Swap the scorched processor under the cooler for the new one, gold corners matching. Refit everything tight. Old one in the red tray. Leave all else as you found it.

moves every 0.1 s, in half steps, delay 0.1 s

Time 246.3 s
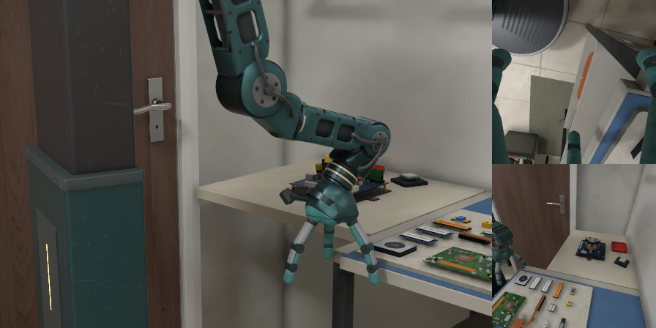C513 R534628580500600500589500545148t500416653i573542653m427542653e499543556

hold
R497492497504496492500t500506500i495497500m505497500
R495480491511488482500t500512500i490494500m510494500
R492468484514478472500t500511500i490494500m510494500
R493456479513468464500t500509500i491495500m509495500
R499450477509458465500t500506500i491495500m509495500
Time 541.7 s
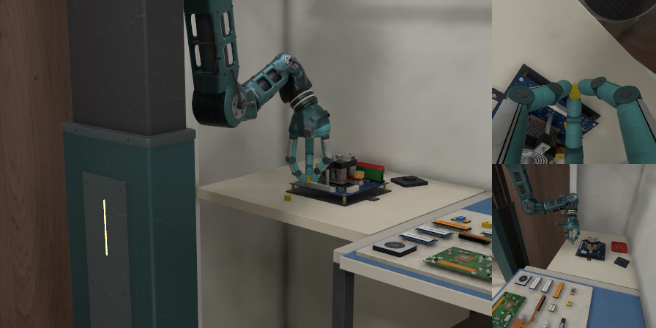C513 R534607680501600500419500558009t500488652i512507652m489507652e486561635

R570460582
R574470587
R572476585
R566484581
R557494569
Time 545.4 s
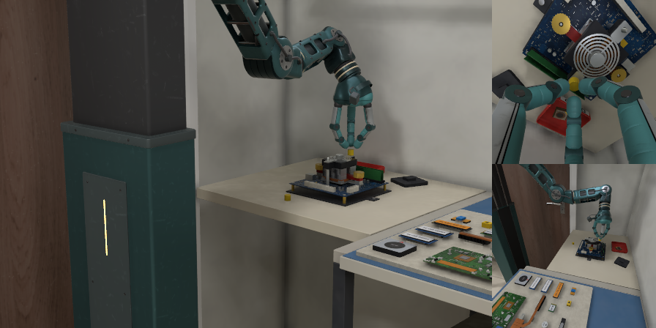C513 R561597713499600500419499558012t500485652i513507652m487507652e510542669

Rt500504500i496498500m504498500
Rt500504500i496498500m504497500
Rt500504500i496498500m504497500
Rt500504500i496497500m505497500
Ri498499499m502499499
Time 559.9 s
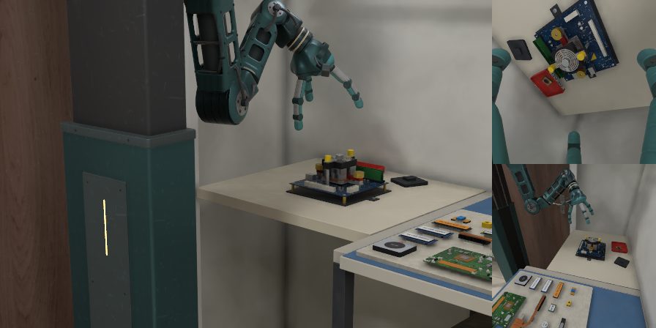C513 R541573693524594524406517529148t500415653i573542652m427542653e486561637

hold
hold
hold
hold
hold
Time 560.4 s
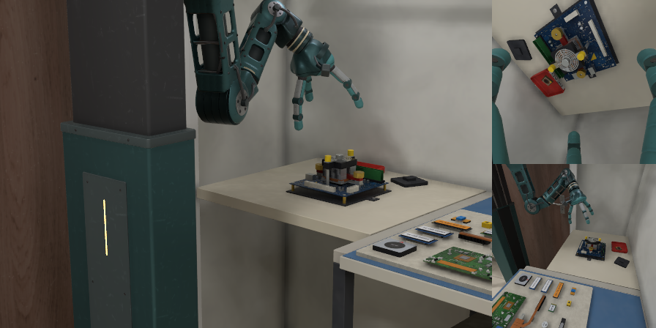C513 R541573693524594524406517529148t500415653i573542652m427542653e486561637

hold
hold
hold
hold
hold
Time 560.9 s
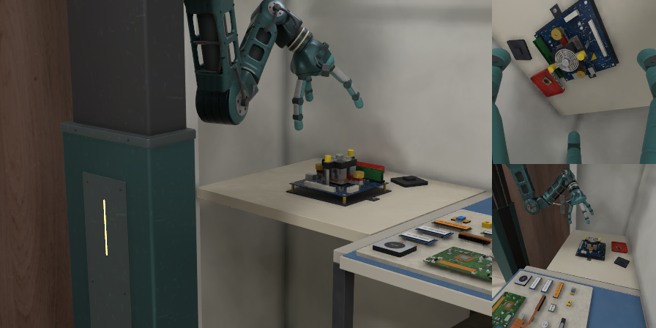C513 R541573693524594524406517529148t500415653i573542652m427542653e486561637

done
